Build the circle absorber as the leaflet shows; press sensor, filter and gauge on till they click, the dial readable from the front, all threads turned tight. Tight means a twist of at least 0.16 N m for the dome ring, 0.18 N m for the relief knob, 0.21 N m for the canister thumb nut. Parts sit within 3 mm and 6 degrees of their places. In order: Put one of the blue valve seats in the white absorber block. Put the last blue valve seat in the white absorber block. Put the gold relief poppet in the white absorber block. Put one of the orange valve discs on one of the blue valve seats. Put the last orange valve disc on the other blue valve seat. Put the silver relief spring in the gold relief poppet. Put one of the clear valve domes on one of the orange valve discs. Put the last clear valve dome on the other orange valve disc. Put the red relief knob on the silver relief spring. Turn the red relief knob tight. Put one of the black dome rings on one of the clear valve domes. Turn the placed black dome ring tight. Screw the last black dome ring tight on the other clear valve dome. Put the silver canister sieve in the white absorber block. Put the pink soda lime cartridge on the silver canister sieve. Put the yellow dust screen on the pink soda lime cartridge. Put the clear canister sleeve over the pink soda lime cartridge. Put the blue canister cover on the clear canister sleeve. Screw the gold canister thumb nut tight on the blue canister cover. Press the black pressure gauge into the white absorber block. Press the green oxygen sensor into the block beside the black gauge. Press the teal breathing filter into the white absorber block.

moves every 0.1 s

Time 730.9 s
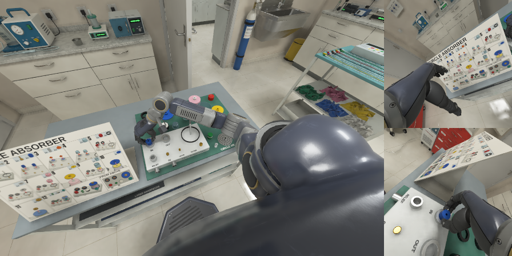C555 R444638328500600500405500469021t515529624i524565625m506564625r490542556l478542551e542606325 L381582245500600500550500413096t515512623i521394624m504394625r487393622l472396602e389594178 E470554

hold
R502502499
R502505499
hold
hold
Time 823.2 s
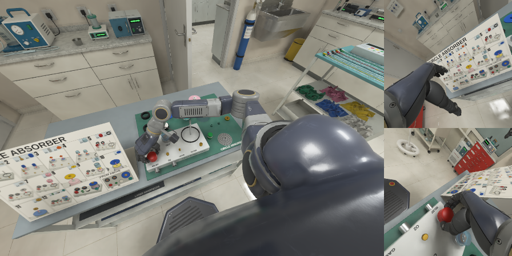C555 R452638307500600500418501443035t514522624i524571625m507572625r491540561l479540555e548586335 L381582245500600500550500413096t515512623i521394624m504394625r487393622l472396602e388594178 E470554

R502500500500543500500
R502500499500542500500r500501497l500501498
R502500499500542500500
R501500499500545500500
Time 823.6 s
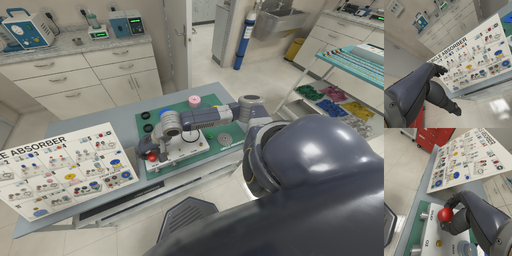C555 R453638307500600499400500503035t515522624i524572625m507572625r491541558l479540553e553591332 L381582245501600500550500413096t515512623i521394624m504394625r487393622l472396602e389594178 E470554

R501499500501548500500t502516497m499490497r499501499l500501499
R501499500501551500500
R501499500501554500500
R501499500501555500500t502516496m500491497r500501499l500501499e444524482
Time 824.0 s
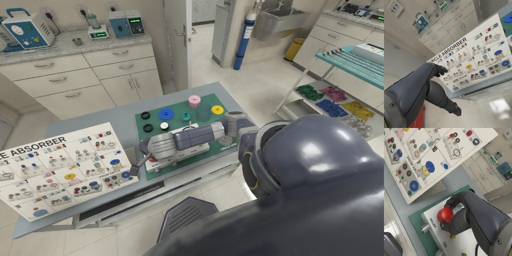C555 R452638307499600499429500571035t515522624i524572625m506572625r490541557l478541552e539606325 L381582245500600500550500413096t515512623i521394624m504394625r487393622l472396602e388594178 E470554

R501499500501552499500t501513497i499493499m500493498
R502498500501534499500t500505499i500498499m500497499
R502498500500511499500t500499500i500501500m500501500r500499501l500499501
R502498500500482500500t500498500i500502500m500502500e516493510
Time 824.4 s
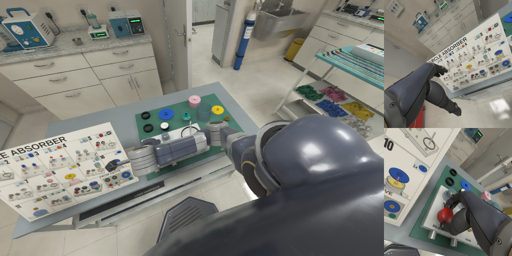C555 R453637307500600499472501596037t515520624i524572625m506572625r490542556l478542551e524611320 L381583245501600500550500413096t515512623i521394624m504394625r487393622l472396602e389594178 E470554

R502498500500459500500t500498500i500503500m500503500
R503500500500448500500t500498500i500503500m500503500e553479519
R502500499500446500500i500501500
R502500499500447500500t500498500r500500501e544468516
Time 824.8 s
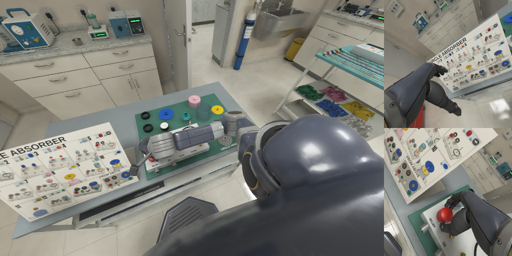C555 R452637307501600500417501555043t515518624i524575625m506576625r490541557l478541552e543602327 L381582245500600500550500413096t515512623i521394624m504394625r487393622l472396602e388594178 E470554

R501500499500449500500t500499500i500501500r500499503l500500502
R501500499499453501500i500501500r500499506l501497503
R501499500499456501500l501498503
R501499501500458501500r500501503l501499503
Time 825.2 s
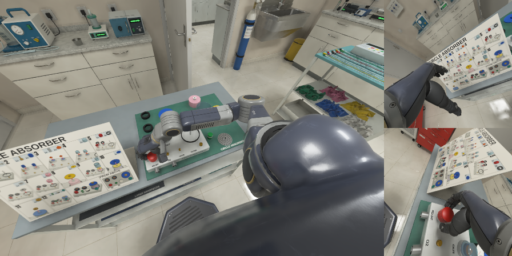C555 R453637307501600500401501487044t515517624i524576625m506576625r490540562l478539555e553588334 L381582245500600500550500413096t515512623i521394624m504394625r487393622l472396602e388594178 E470554

R500499500500458501500r500500502
R500499500499458501500l500500502
R500499499499456500500r500500501l500500502
R500499499500451500500r500500501
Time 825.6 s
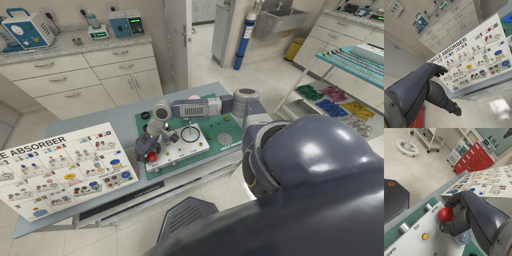C555 R453637307500600500429500430044t515517624i524576625m506576625r490540564l478539558e545585336 L381582245500600500550500413096t515512623i521394624m504394625r487393622l472396602e388594178 E470554

R501499499500447500500r500500501l500500502e453495503
R501499499500446500500r500500501
R500499499500446501500e446487498
R501500499500446500500
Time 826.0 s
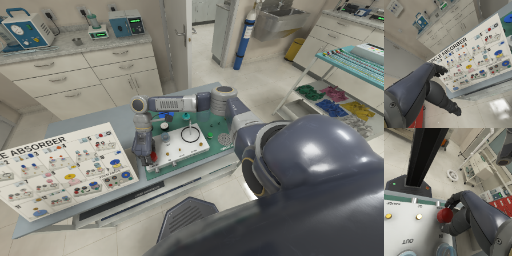C555 R453637307500600500501500400044t515517624i524576625m506576625r490540566l478539560e524582336 L381582245500600500550500413096t515512623i521394624m504394625r487393622l472396602e389594178 E470554

R501500500500458500500t500505500i500496500m500495500
R501501500500480500500
R502501500501507500500t500505500i500496500m500496500e506499502
R503501500501533500500t500503499i499500500m500500499
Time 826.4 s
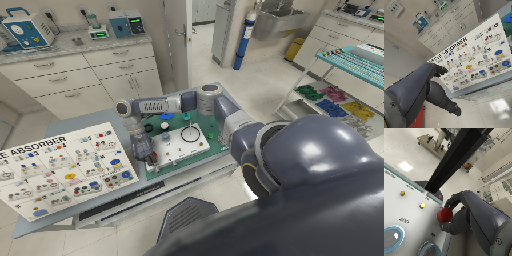C555 R453637307500600500532500405038t514520625i524573625m506572625r490540566l478539560e516579335 L381582245501600500550500413096t515512623i521394624m504394625r487393622l472396602e389594178 E470554

R503500500500549500500t502509499i499498500m500497499r500501498l501500498e547512507
R502500500500554500500t503515497i499495499m500494498r500500497
R502500499500555500500t503516497i499493499m500493498r500500497l501501497e553510501
R502500499500555501500t503517496i499491498m500490497r500500497
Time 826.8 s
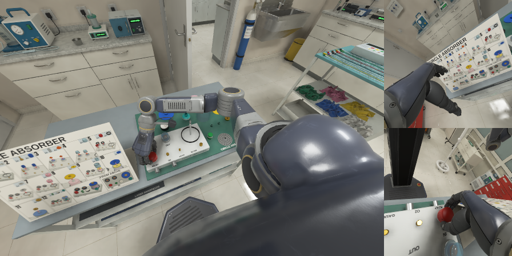C555 R452638307501600501458501409035t514522624i523572625m506572625r490540563l479539557e536584337 L381582245500600500550500413096t515512623i521394624m504394625r487393622l472396602e389594178 E470554

R502499499500552501500r500500497l501500498e544500497
R502499499500547501500r500500497l500500498
R502500499500543501500r500500497l500500498e524502495
R502500499500542500500
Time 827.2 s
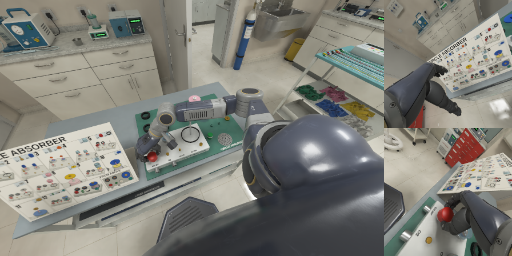C555 R453638307501600501412501453035t514523624i523572625m506572625r490540560l479540555e551585335 L381583245500600500550500413096t515512623i521394624m504394625r487393622l472396602e389594178 E470554

R502499499499541500500r500501497l500501498
R501500499500541501500
R501500499500545501500
R501499499500549500500r499501499l500501498
